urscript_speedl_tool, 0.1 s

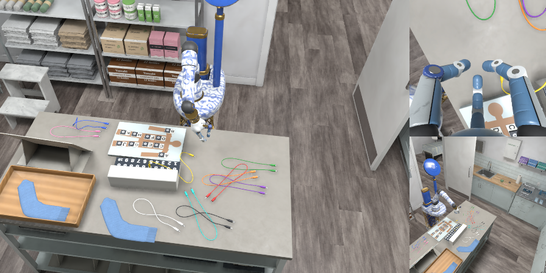R 23 1653 1391, 37 93 -7, -83 30 -47, 23, tips 0 -22 146, 15 9 146, -16 9 146. Base. Camera 1796, 1 76 65, 100 -1 0

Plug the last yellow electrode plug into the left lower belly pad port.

speedl(in_tool([-0.072, 0.131, -0.003, 0.51, 0.45, 1.24]), a=5)
rq_move(252)
set_thumb([0.000, -0.013, 0.013])
set_index([0.024, 0.014, 0.012])
set_middle([-0.025, 0.014, 0.012])
set_base([0.000, 0.000, 0.00])
